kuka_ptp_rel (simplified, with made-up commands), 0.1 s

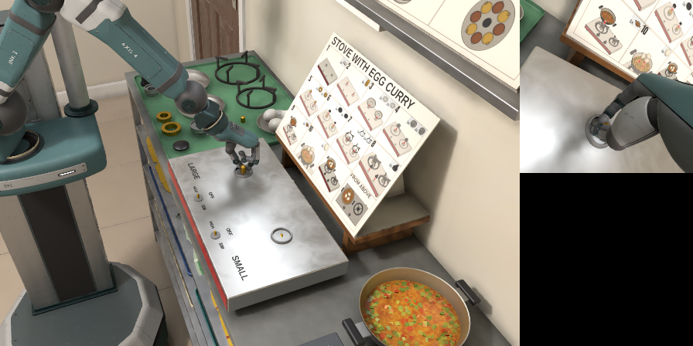R joints -67 26 113 3 0, 264 520 80, 0 1 -100, 39 92 1, 0, tips 20 39 122, 16 57 125, 7 44 72. Torso joints 611. Base. Camera 1223 179 887, -72 29 -63, 37 93 0

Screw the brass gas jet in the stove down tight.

GRIP(8.9)
SET_thumb({thumb_x -5.1, thumb_y -0.2, thumb_z 0.8})
SET_index({index_x 3.4, index_y -0.1, index_z 0.6})
SET_base({forward 0.2, left 0.0, turn_left -0.07})
